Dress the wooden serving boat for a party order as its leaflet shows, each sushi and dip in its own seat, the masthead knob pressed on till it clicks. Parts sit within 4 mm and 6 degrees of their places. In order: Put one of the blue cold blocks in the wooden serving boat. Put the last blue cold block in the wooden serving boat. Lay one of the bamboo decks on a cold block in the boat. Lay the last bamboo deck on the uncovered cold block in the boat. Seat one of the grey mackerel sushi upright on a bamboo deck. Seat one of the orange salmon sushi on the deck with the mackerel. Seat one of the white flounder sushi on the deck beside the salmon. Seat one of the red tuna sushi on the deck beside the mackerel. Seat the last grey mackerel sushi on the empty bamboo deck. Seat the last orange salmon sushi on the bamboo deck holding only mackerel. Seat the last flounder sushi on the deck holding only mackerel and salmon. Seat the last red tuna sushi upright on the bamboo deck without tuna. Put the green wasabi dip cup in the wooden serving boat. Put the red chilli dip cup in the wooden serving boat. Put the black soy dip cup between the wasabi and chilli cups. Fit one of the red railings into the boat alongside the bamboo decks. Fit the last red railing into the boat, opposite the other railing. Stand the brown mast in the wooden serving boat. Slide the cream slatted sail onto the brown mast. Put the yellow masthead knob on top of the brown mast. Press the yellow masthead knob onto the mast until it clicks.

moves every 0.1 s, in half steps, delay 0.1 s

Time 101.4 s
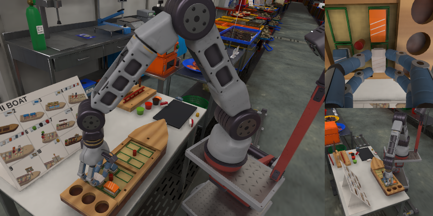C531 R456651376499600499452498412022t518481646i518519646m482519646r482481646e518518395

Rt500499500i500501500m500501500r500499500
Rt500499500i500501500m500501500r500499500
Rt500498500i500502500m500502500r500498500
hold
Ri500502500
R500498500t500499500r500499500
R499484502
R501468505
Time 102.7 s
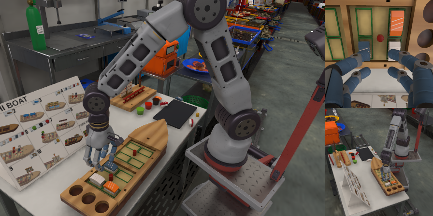C531 R461641388501600497455498411035t518475646i518525647m482525646r482475646e525512401

R539500598496490495500t500499500
R539500598496490495500
R539502598497490493500
R539502598497490493500
R539502598497490493500
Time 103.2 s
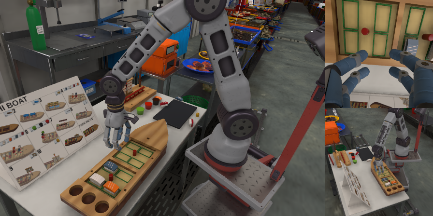C531 R471641414507600494464497407037t518473646i518527647m482527646r482473647e530509414

R537500597497492493500
R537502597497492493500
R536500599496490495500
R538502600496490495500
R539502598496490495500
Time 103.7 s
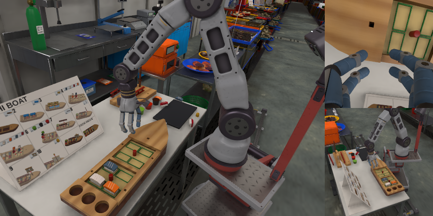C531 R480641441512599490472494404038t518473646i518527647m482527646r482473647e532509426

R539502598497490493500
R536500599497490493500
R536500599496490495500
R537502597496490495500
R537502597496490495500
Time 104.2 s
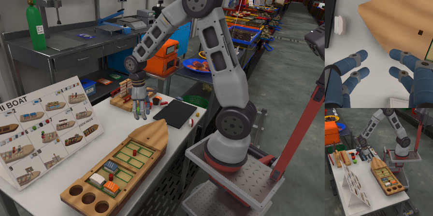C531 R491642468518598487480490402038t518473646i518527647m482527646r482473647e534511440

R536502599496490495500
R538502600496492495500
R538502600496492495500
R537502597494490494500
R537502597494490494500
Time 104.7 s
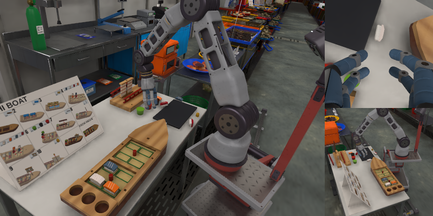C531 R501642494523596483488486402038t518473646i518527647m482527646r482473647e535516455

R536502599496490495500
R538502600496490495500
R536502599494490494500
R539502598493492496500
R537502597495492497500
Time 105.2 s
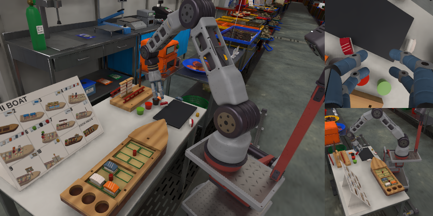C531 R509642518529594481495481402038t518473646i518527647m482527646r482473647e536525470

R534506591496492495500
R530514579496492495500
R520524552
R509528524500496500500
R501520505
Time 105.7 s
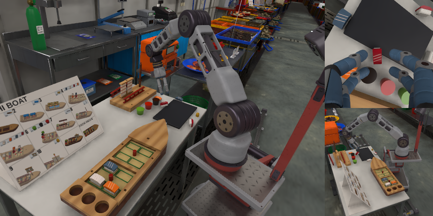C531 R518646540533592478501476403038t518473646i518527647m482527646r482473647e537537484

hold
hold
hold
R502508497
R507520492503500499500
R512534488504500500500
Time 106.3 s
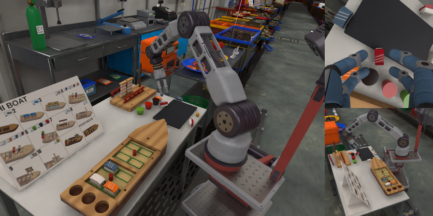C531 R518648540533592479502477403038t518473646i518527647m482527646r482473647e537538485

R515542486504500500500
R514542488504500500500
R512534491t500501500i500498500m500499500r500502500
R510526495t500505500i500495500m500496500r500505500
R507520497t500508500m500492500r500508500
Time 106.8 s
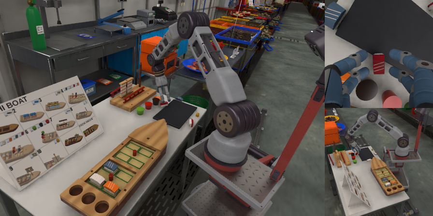C531 R521658538533593482502480402037t518473646i518526647m482527646r482474647e537539486

R504512498t500505500i500495500m500491500r500505500
R501504498t500505500i500495500m500496500r500505500
Ri500495500m500496500r500504500
Rt500502499i500497499m500497499r500504499
Rt500504498i500493497m500492497r500508497
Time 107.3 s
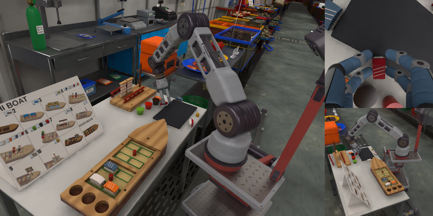C531 R522661537533593482502480402021t518482646i518519647m482519646r482481647e537540487

R500498500t500504498i500493497m500491497r500510496
R500484500
R499466495
R492454470502502501500
R483452443503506502500
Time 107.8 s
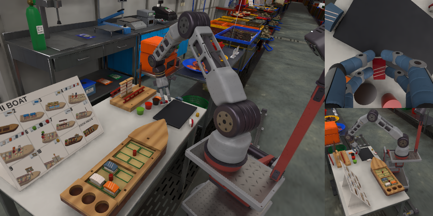C531 R522657537532593482502480402009t518486644i518511644m482519646r482482646e538538485

R478456419505508503500
R476464404505510503500
R474470396507510504500
R471472396507510504500
R471472396506510506500
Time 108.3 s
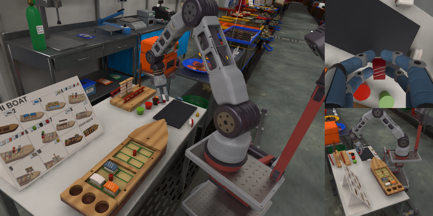C531 R517647515529595485496485401009t518486644i518511644m482519646r482482646e539522469

R472476395504510505500
R472478395504512505500
R470478394506512506500
R472480395506510506500
R472482395504510505500
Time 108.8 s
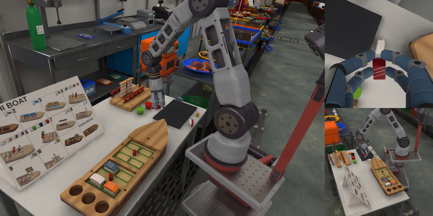C531 R509640487523597488486491401009t518487644i518511644m482519646r482482646e542511449

R472484395504512505500
R470486394506512506500
R470488394503510507500
R470490394503510507500
R470492394503512507500
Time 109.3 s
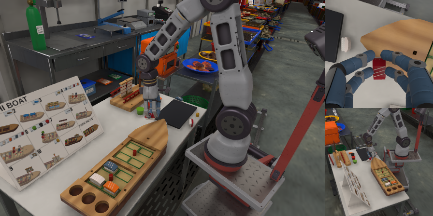C531 R502636458517598492477496403009t518487644i518511644m482519646r482482646e546504432

R470494394505512508500
R470496394503512507500
R470498394503512507500
R470500394503512507500
R470500394503510507500
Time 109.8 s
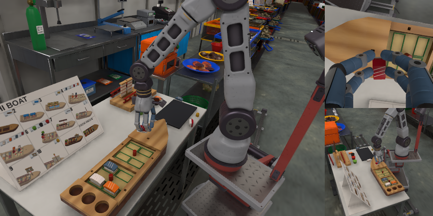C531 R494635429510599495467499406009t518487644i518511644m482519646r482482646e549501419

R469502393503510507500
R469506393503512507500
R469508393503512507500
R469510395503510507500
R470514403503510507500
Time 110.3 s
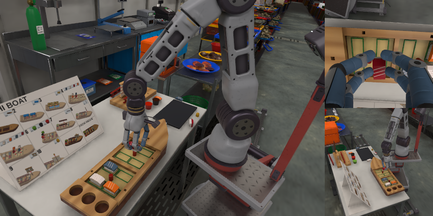C531 R487636400504600499458501409009t518487644i518511644m482519646r482482646e546502408

R473520416501508505500
R484528446500506504500
R494532475
R497522493
hold
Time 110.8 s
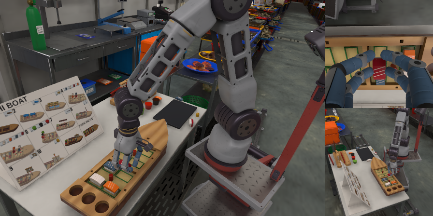C531 R482642382500600501452501412009t518487644i518511644m482519646r482482646e539506400

R500500500
hold
hold
R503508499497500501500
R505518499495500501500
R503526499
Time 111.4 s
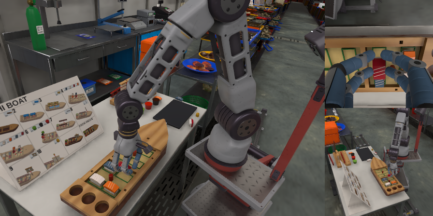C531 R482643382500600500452500412009t518487644i518511644m482519646r482482646e538506399

R500530500r500508497
R500528500t500498501i500503501m500494498r500505498
R502522501t500494502i500508503m500500499r500499500
R500514500t500491502i500511503m500504501r500496501
Ri500509502r500496501
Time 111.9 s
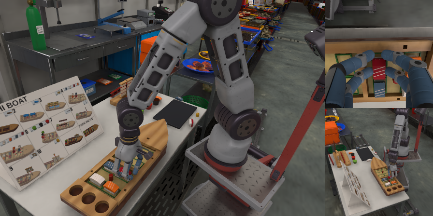C531 R483650382500600498452498412011t518485645i518512644m482519646r482481646e533509398

Rm500504501
Rm500502500
hold
hold
R500484500m500499500
R501468505
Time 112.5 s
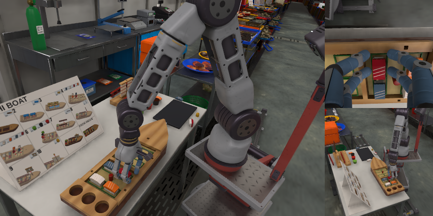C531 R483651382500600498452498412029t518477646i518522647m482523647r482477647e532509398

R511458525
R521460550t500498500i500502500m500502500r500498500
R530466574t500496500i500504500m500504500r500496500
R535476589500502500500i500504500m500504500
R537482597
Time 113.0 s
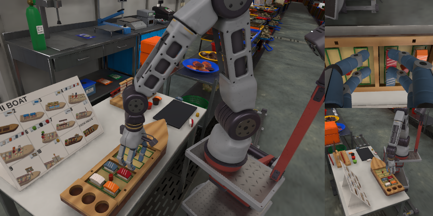C531 R486642389499600497452497412031t518476647i518523647m482524647r482476647e543503405

R539484598503502499500
R540486596
R540488596
R537490597
R537490597
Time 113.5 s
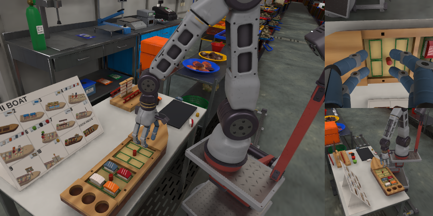C531 R497638418499600498451498413038t518473647i518527647m482527647r482473647e554500414

R536490599503502499500
R538492600
R539494598
R539494598
R538496600
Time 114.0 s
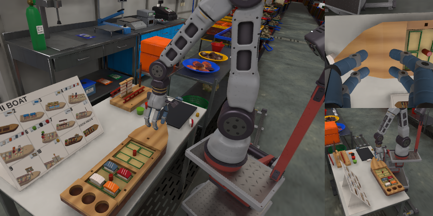C531 R507635444499600498450498413038t518473647i518527647m482527647r482473647e561499421

R538498600501502498500
R536498599
R536500599503502499500
R538502600
R538502600
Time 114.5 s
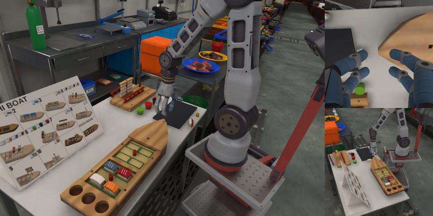C531 R517634471499600498449498414038t518473647i518527647m482527647r482473647e561500429

R537504602
R537506602
R537506602501502498500
R538506600
R538510600
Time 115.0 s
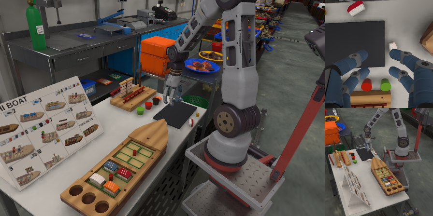C531 R526635495499600498449498414038t518473647i518527647m482527647r482473647e560503444

R536510599503500499500
R536512599503502499500
R539512598
R539514598
R537514597
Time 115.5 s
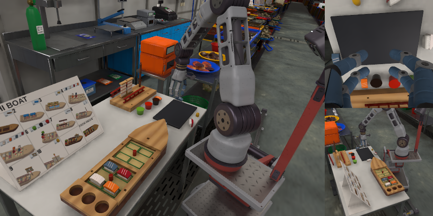C531 R536638524500600499448499415038t518473647i518527647m482527647r482473647e561510461

R537516597503502499500
R537518597
R534522591
R531528577
R520532549
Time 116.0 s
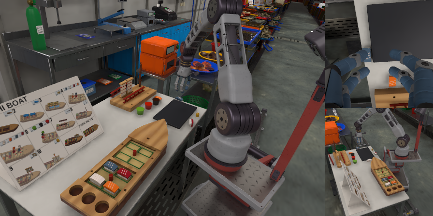C531 R546643550500600499447499415038t518473647i518527647m482527647r482473647e563521478

R508532521
R501520505
hold
hold
hold
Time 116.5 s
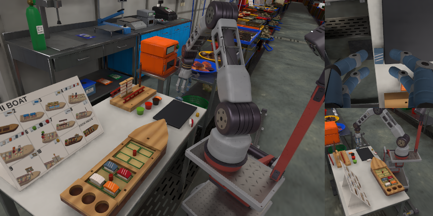C531 R549649557500600500447500415038t518473647i518527647m482527647r482473647e564527485

R494514506496500502500
R490528513492500505500
R485540517489500507500
R485544517489500507500
R489544510494500506500
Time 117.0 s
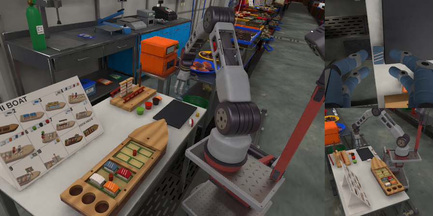C531 R546655559496600494447493416038t518473647i518527647m482527647r482473647e563532490

R495540501t500502500i500498500m500498500r500503500
R498534496t500505500i500495500m500495500r500506500
R498530496t500505500i500495500m500495500
R499516497500500500500t500505500i500495500m500495500r500506500
R500506500t500505500i500495500m500495500r500506500
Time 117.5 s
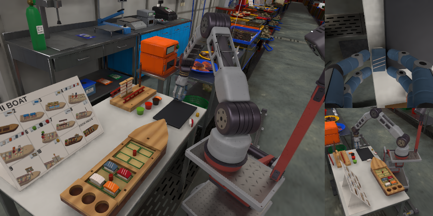C531 R545664559495600492447490416028t518478646i518522647m482522647r482479647e562539495

Rt500505500i500495500m500495500
Rt500502499i500495498m500495498r500505498
R500498500t500505498i500491497m500490497r500510496
R500484500t500506497i500490496m500490496
R498466496i500492497r500510496
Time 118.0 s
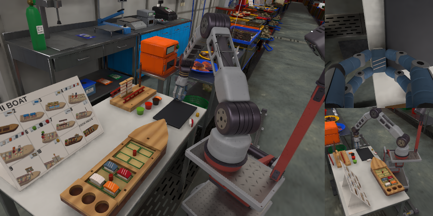C531 R545664560495600492447490416022t518481646i518519646m482519647r482482647e562539496

R492444481
R486430461
R478438436
R470458414
R464468404498498499500
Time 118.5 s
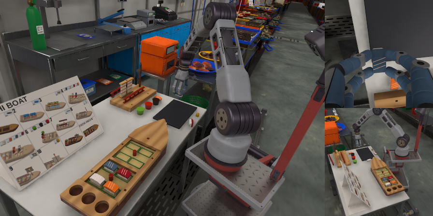C531 R541650549495600492447491416021t518482646i518519646m482519646r482483646e562528486

R465470402
R465472402
R465476402499498502500
R465478402
R466478401
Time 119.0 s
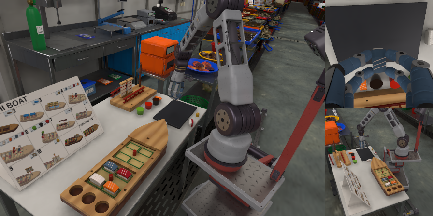C531 R532643523495600492448491415021t518482646i518519646m482519646r482483646e559514467

R465480400
R464482401498498499500
R464484401
R465486400
R465488400
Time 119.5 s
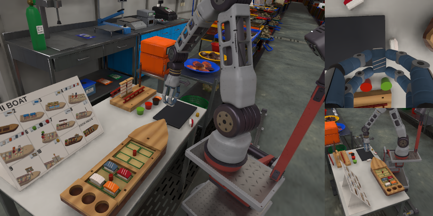C531 R523638496495600492449491414021t518482646i518519646m482519646r482483646e558505449

R464490401499498502500
R465494402
R465496400
R465496400
R464498401498498499500
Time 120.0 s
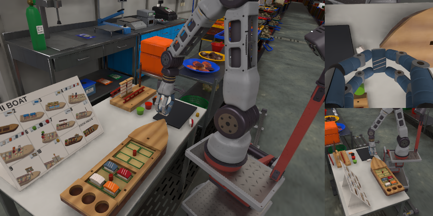C531 R514636469495600492450491414021t518482646i518519646m482519646r482483646e560501433

R464500401
R465502400
R465504400499498502500
R462506400
R462508400
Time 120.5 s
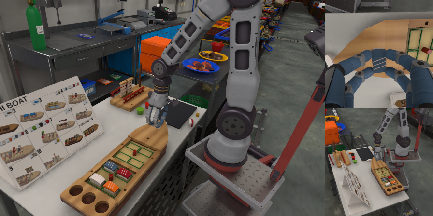C531 R505636441496600493451491413021t518482646i518519646m482519646r482483646e560499422

R463510403
R466516412497498501500
R472520427
R483528455
R491530480
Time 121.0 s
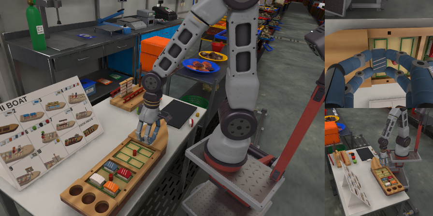C531 R497640418496600492452491413021t518482646i518519646m482519646r482483646e554500416

R496520495
hold
hold
hold
R500508500499502502500
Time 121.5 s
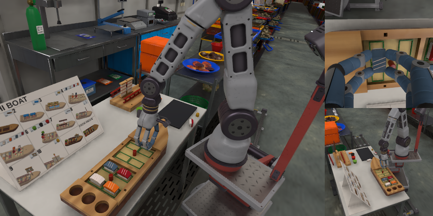C531 R496644417495600491452490413021t518482646i518519646m482519646r482483646e549501416

R500518500498504503500
R500526500
R500530500t500504499i500494498m500493498r500507498
R500528500t500501499i500498499m500498499r500502499
R502522501t500499500i500501500m500501500r500499500
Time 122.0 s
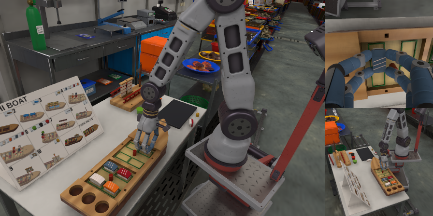C531 R496650417494599490451489414021t518482646i518519646m482519646r482482646e544503417

R502512501
Rt500499500i500501500m500501500
R500502500t500499500i500501500r500498500
Rt500498500i500501500m500501500
Rt500499500r500497500
Rr500496501
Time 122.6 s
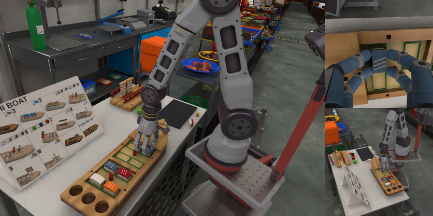C531 R496652417494599491451489414026t518479646i518521646m482522646r482482646e540504418

hold
Rr500495501
hold
hold
Rr500494502
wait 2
Rr500493502
hold
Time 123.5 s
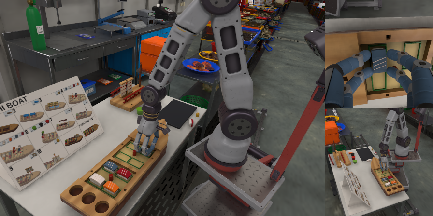C531 R496652417494599491451489414027t518479646i518521646m482522646r482481646e540504417

hold
Rr500492502
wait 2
R500484500r500491502
R501468505500502500500
R503458525500510500500r500496501
R505458550499518497500t500498500i500502500m500502500r500500499
R510464576499524497500t500494500i500506500m500506500r500499498
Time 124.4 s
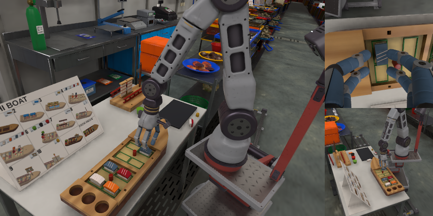C531 R496647419493599491448489415027t518479646i518521646m482522646r482473648e547502417

R512474596502530497500t500491501i500509500m500509500r500495499
R513480603502534497500t500489501i500511500m500511500r500491500
R514484604502536497500t500490500i500510500m500510500r500491500
R513486606502536497500
R513488606502534497500t500497500
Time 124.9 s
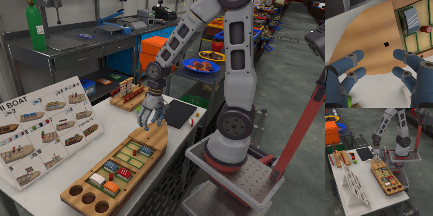C531 R500639447493600493425490435054t518465647i518534646m482535646r482465647e554500424

R513490606502534497500
R513492606503536499500r500499500
R513494606503536499500
R513496606504534498500
R512498608502534497500
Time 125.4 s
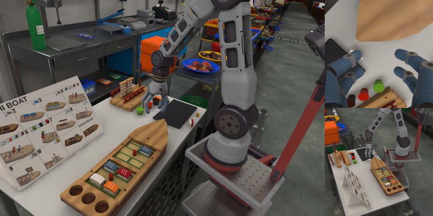C531 R503636475493600496408492463057t518463647i518536646m482537646r482463647e554502435

R512500608501536498500
R513502606503536499500
R513504606503534499500
R513508606503534499500
R515510607503536499500
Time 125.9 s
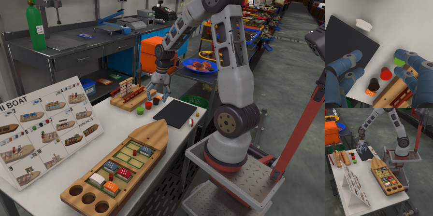C531 R506637504493600498400493494057t518463647i518536646m482537646r482463647e551507449

R513512606503536499500
R513514606502534501500
R514516604502534501500
R514516604502534501500
R513520603502534501500
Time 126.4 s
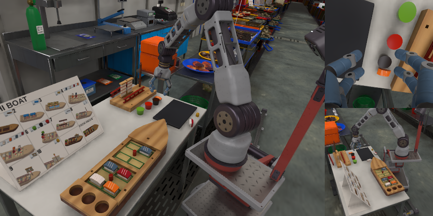C531 R510640533493600501404493526057t518463647i518536646m482537646r482463647e549516466

R513522603502534501500
R512526596502532501500
R512530582503526499500
R507534551503516499500
R501534522502508501500
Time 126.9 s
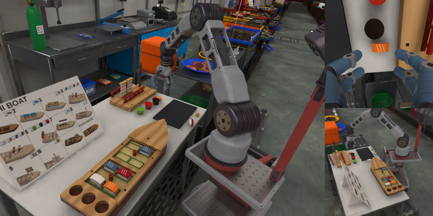C531 R513646556493600503414492550057t518463647i518536646m482537646r482463647e548529482

R501522505
hold
hold
hold
R499510502
R499522502
